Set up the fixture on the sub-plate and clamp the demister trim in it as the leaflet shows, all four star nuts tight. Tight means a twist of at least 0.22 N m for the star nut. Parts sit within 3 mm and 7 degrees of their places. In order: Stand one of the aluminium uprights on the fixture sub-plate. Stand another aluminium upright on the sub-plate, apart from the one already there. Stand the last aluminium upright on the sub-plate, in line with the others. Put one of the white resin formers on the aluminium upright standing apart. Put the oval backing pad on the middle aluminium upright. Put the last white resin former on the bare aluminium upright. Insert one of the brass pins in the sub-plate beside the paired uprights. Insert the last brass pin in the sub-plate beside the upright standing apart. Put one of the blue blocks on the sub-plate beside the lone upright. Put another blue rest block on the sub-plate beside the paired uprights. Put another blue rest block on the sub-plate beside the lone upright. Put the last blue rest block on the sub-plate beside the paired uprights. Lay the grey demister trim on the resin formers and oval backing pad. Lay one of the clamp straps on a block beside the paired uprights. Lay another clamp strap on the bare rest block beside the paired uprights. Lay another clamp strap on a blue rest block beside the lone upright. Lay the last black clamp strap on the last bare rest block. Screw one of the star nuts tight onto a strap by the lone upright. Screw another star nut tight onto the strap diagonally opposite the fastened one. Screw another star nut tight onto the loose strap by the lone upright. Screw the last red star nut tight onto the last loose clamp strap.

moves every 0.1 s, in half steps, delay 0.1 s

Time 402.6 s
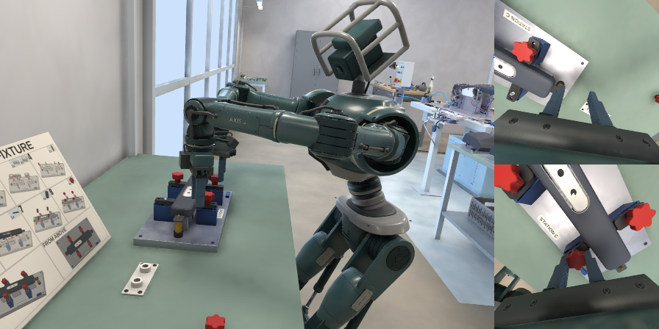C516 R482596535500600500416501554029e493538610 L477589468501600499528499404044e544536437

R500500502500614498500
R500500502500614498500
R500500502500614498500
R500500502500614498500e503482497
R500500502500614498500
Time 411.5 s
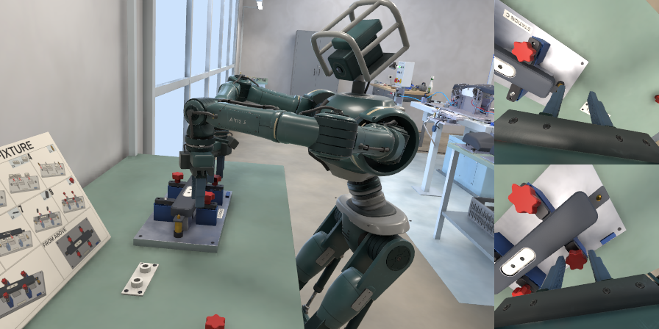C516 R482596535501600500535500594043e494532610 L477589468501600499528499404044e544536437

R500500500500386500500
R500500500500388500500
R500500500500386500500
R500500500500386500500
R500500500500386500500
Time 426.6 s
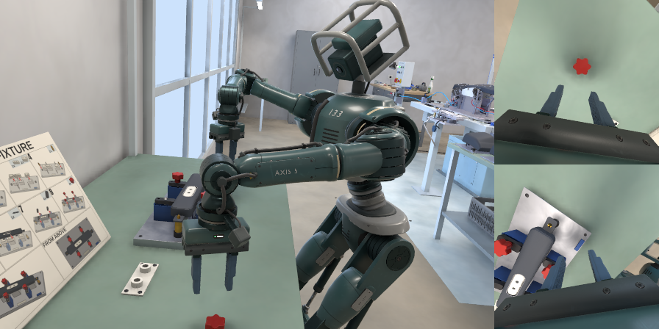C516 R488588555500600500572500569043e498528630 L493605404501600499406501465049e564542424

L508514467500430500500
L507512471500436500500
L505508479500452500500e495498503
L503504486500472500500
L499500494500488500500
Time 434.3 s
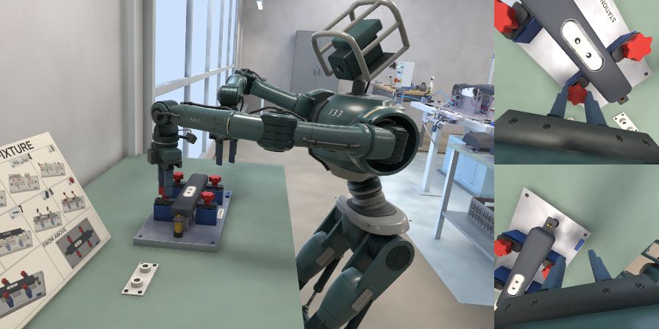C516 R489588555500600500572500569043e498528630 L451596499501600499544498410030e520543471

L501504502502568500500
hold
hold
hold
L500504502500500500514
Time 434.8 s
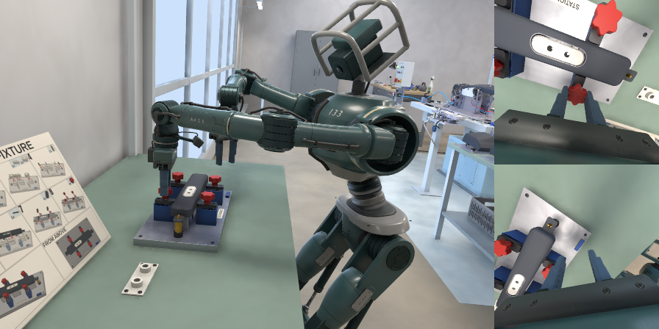C516 R488588555500600500572500569043e498528630 L451596499501600499505499400030e520543471

hold
L500502500
L500500498502500500500
L500498500502474500500
L500498500500428500500
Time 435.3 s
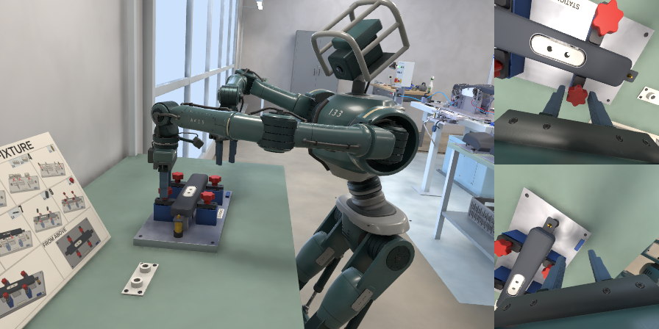C516 R488588555500600500572500569043e498528630 L451597499501600499507499400044e520543471

L500498500500396500500e500496500
L500500500500388500500
L500500500500386500500e500492502
L500500500500388500500
L500498500500386500500
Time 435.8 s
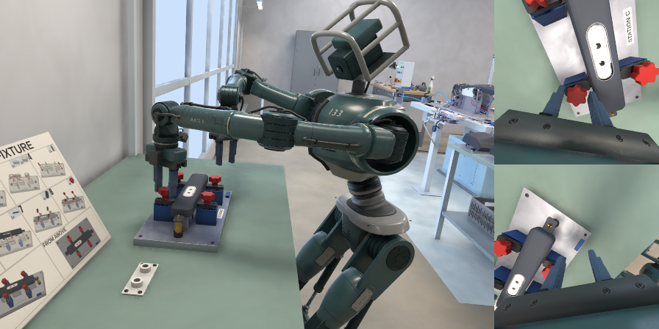C516 R488588555500600500572500569043e498528630 L451596499501600499587499451044e520542471

L500500500500386500500e500496502
L500500500502384500500
L500500500502386500500
L500500500500386498500e501496502
L500500500500388498500
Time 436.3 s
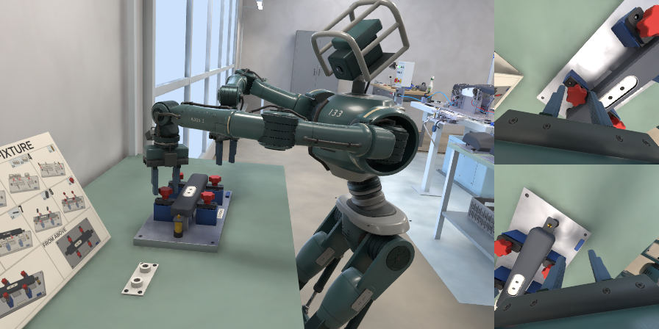C516 R488588555500600500572500569043e498528630 L451596499501600500584499555044e520542470

L500500500500386500500
L500502498500386500500e502492499
L500500500500386500500
L500498502500386500500
L500500500500386500500
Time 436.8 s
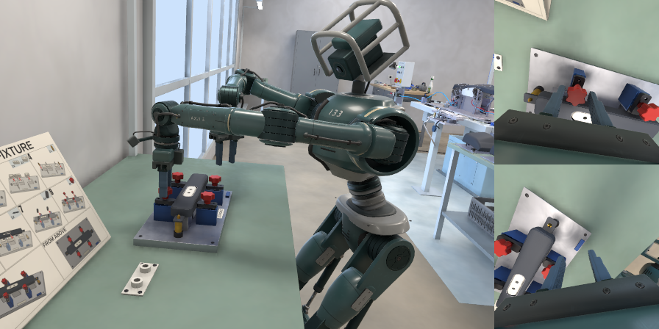C516 R488588555500600500572500569043e498528630 L451596499501600499490501599044e520540471

L500500498500386500500e502492500
L500500500500386500500
L500500500500386500500
L500500500502386500500e500492500
L500500500502384500500
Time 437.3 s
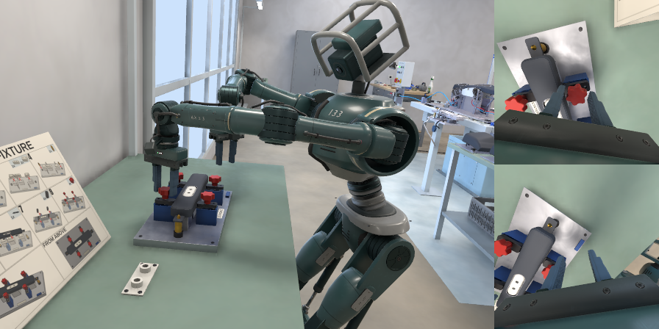C516 R488588555500600500572500569043e498528630 L451596499501600499407501537044e520539471

L500500500500386500500
L500502500500386500500
L500500500500414500460e501490502
L500500500500460500460
L500498500500490500460
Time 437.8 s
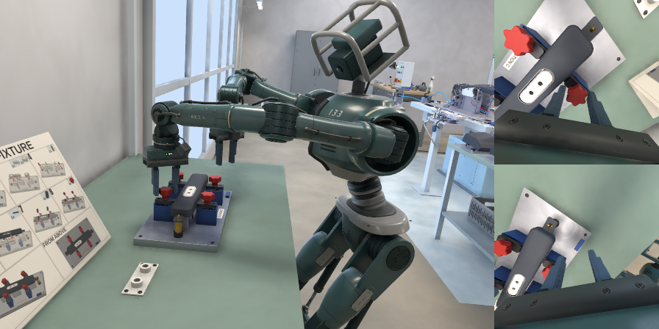C516 R488588555500600500572500569043e498528630 L451596499501600499415500447037e520537472

hold
hold
hold
L500500500500526500500
L500500500500572500500
L500500500500604500500
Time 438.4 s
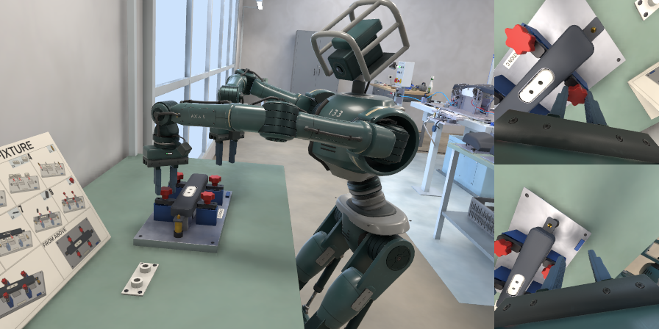C516 R488588555500600500572500569043e498528630 L451596499501600499412500453030e520537472

L500500500500614500500e500504498
L500500500500612500500
L500500500500612500500
L500500500500614500500e498504500
L500500500500614500500
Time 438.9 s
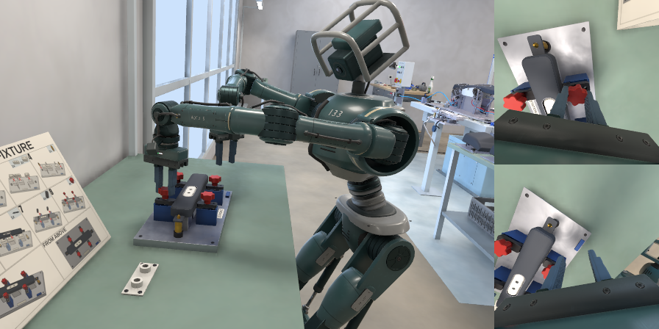C516 R488588555500600500572500569043e498528630 L451596499501600499415501553030e520539471

L500500500500616500500
L500500500500614500500e500502500
L500500502500614500500
L500500502500614500500
L500500502500614500500e502504499
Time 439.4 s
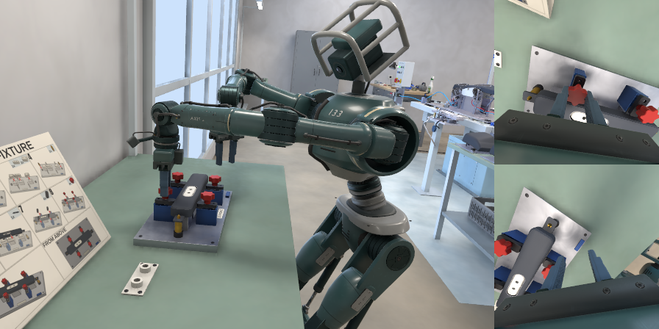C516 R488588555500600500572500569043e498528630 L451596499501600500507500600030e520540471

L500500502500614500500
L500500502500614500500
L500500502500616500500e502500500
L500500502500614500500
L500500502500614500500
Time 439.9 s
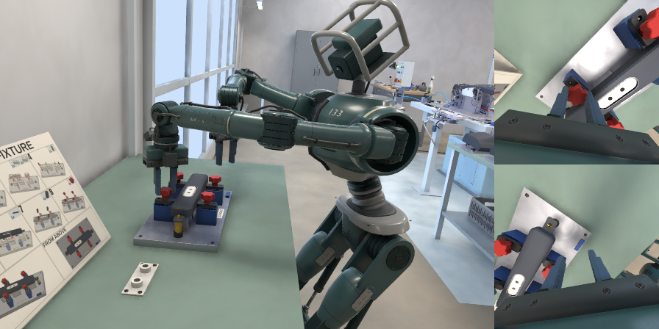C516 R488588555500600500572500569043e498528630 L451596499501600500592499539030e520541471

L500500502500614500500
L500500502500614500500e502498500
L500500502502612500500
L500500502500614500500
L500500502500616500500
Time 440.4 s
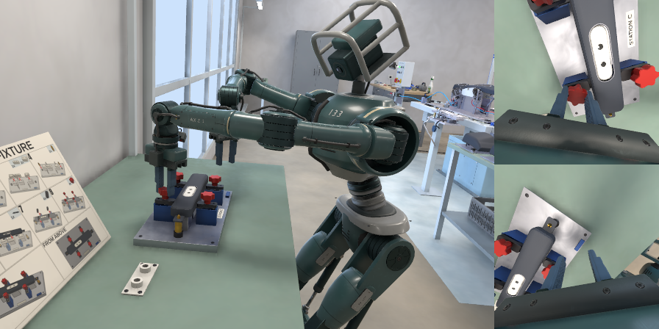C516 R488588555500600500572500569043e498528630 L451596499502600499578498437030e520542471

L500500502502616500500e503498497
L500500502502588500500
L500500502500542500500
hold
hold
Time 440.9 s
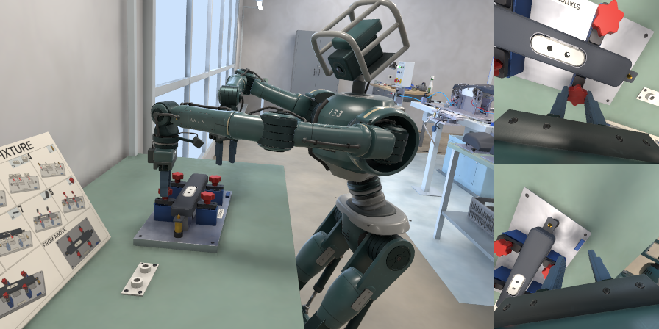C516 R488588555500600500572500569043e498528630 L451596499501600499505499400030e520543471

L500500502500500500514
hold
hold
L500500498
L500500498500490500500
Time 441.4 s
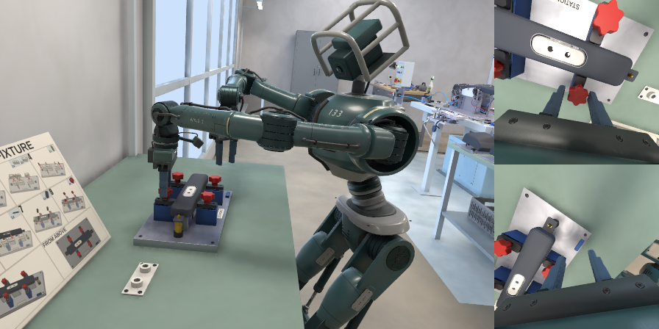C516 R488588555500600500572500569043e498528630 L451596499501600499504499400044e520543471

L500500498500450500500
L500500500500408500500
L500500500500390500500e502498499
L500500500500388500500
L500500500500386500500e502494500
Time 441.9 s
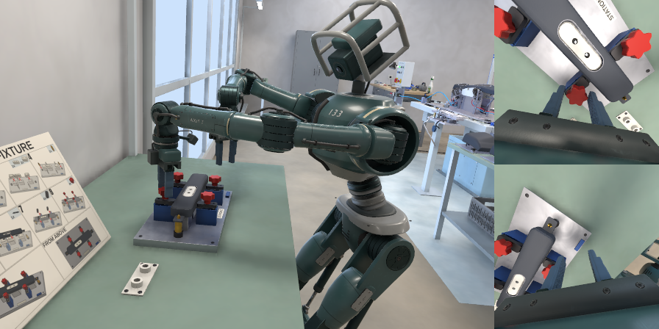C516 R488588555500600500572500569043e498528630 L451596499501600499558498419044e520543471

L500502500500384500500
L500498500500386500500
L500498500500386500500e502494499
L500500500500388500500
L500500500500386500500
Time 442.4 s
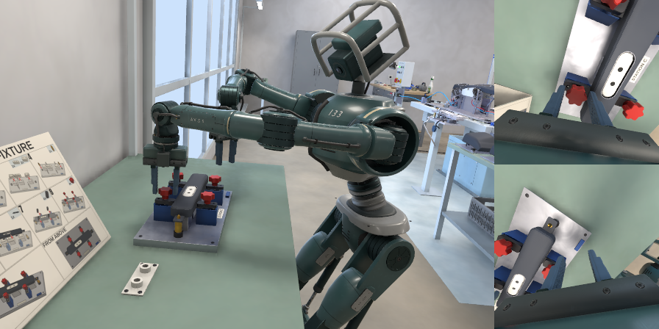C516 R488588555500600500572500569043e498528630 L451596499501600499599499514044e520542471

L500502500500386500500e502496499
L500500500500386500500
L500498500502386500500
L500500500500386500500e502494500
L500500498500386500500
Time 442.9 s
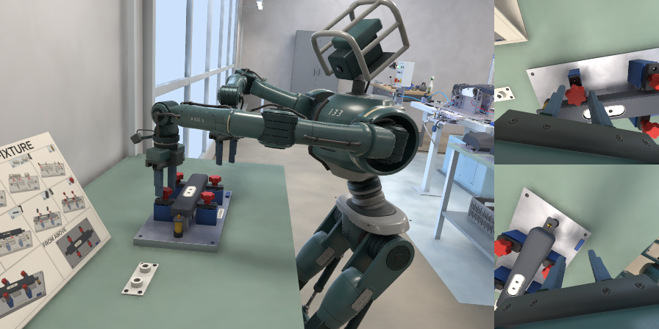C516 R488588555500600500572500569043e498527630 L451596499501600500533500594044e520541471

L500500500500386500500
L500502500500388500500e501492502
L500500500500386500500
L500498500500384500500
L500500500502386500500
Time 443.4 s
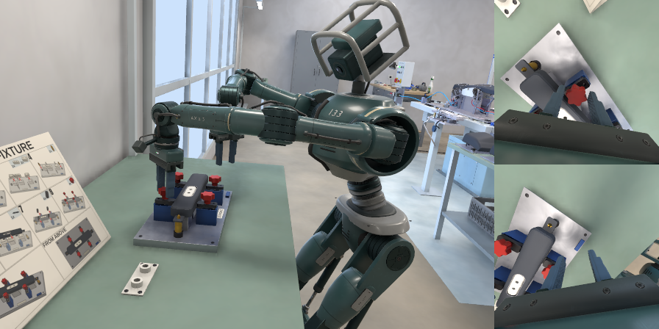C516 R488588555500600500572500569043e498528630 L451596499501600499432501573044e520539471

L500502500500388500500e501492502
L500500500500386500500
L500498502500386500500
L500500500500394500460
L500502500500434500460e504490501
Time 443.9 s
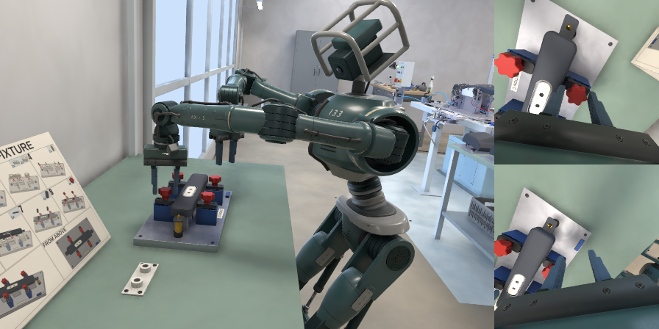C516 R488588555500600500572500569043e498528630 L451596499501600499404501473044e520538472

L500500500500476500463
hold
L500498500500510500500
L500498500500550500500
L500498500500592500500
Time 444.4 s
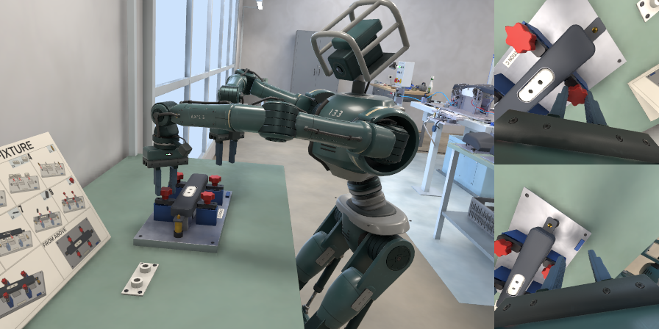C516 R488588555500600500572500569043e498528630 L451597499501600499414501448030e520537472

L500498500500610500500
L500498500500614500500e503502497
L500498500500614500500
L500498500500614500500
L500498500500612500500e500502498
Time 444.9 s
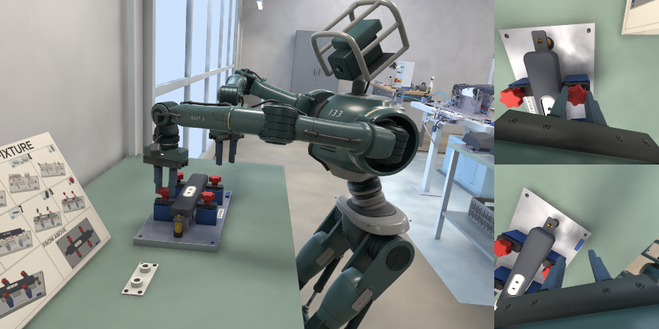C516 R488588555500600500572500569043e498528630 L451597499501600499410501544030e520539471

L500498500500612500500
L500498500500612500500
L500498502500614500500e500500502
L500498502500616500500
L500498502500614500500
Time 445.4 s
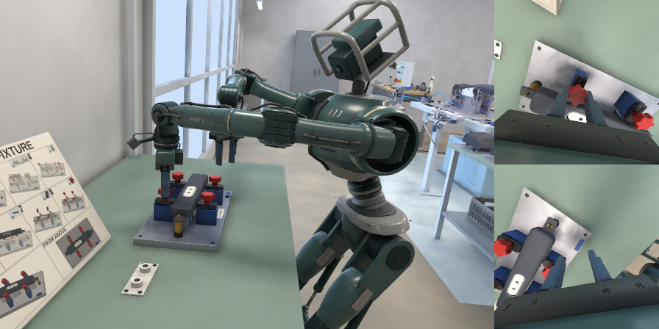C516 R488588555500600500572500569043e498528630 L451597499501600499496501600030e520540471

L500498502500612500500
L500498502500614500500e500500502
L500498502500616500500
L500498502500616500500
L500498502500614500500
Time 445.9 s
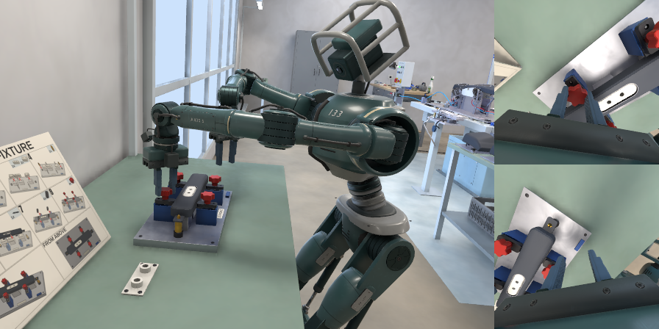C516 R488588555500600500572500569043e498528630 L451597499501600499587499549030e520541471

L500498502500612500500e500500502
L500498502500612500500
L500498502500614500500
L500498502500616500500e500500502
L500498502500616500500
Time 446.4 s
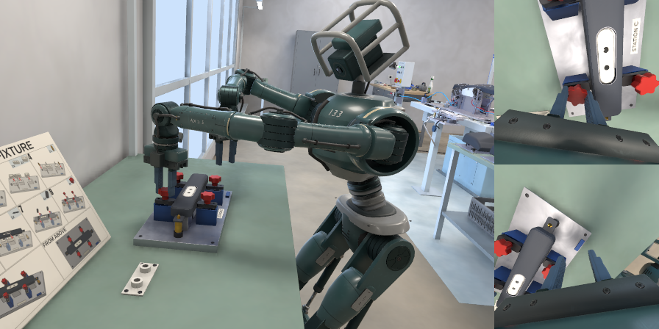C516 R488588555500600500572500569043e498528630 L451597499501600500584499446030e520543471

L500498502500614500500
L500498502500606500500e500500502
L500498502500566500500
L500498502500522500500
hold
